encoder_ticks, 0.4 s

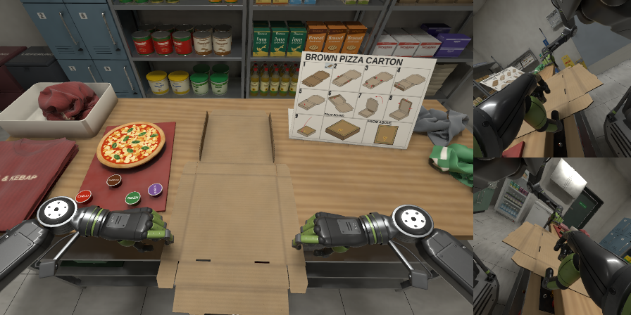R joints -11 54 -11 117 116 -63 -77, 271 -159 46, -6 53 -84, 7 85 53, 26, tips 16 18 107, 16 76 108, 6 44 74, -10 40 66, -22 39 59. L joints -6 56 -14 112 121 -67 -81, 282 176 46, -8 -53 -84, -3 85 -53, 26, tips 16 -18 106, 16 -75 107, 6 -44 74, -10 -40 66, -21 -39 60. Torso joints 432. Base. Head 0 49. Camera 98 0 578, 66 0 -75, 0 -100 0
1924,2665,1922,3376,3369,1327,1175,26,16,18,107,16,76,108,6,44,74,-10,40,66,-22,39,59,1978,2691,1889,3321,3421,1289,1130,26,16,-18,106,16,-75,107,6,-44,74,-10,-40,66,-21,-39,60,432,0,0,2048,2047,2602

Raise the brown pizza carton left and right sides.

1942,2612,1879,3293,3341,1308,1111,26,16,19,107,16,75,107,6,44,75,-10,40,66,-21,39,59,2001,2633,1845,3234,3387,1262,1068,26,17,-18,106,16,-76,108,6,-44,74,-10,-40,65,-21,-39,59,431,0,0,2048,2049,2601
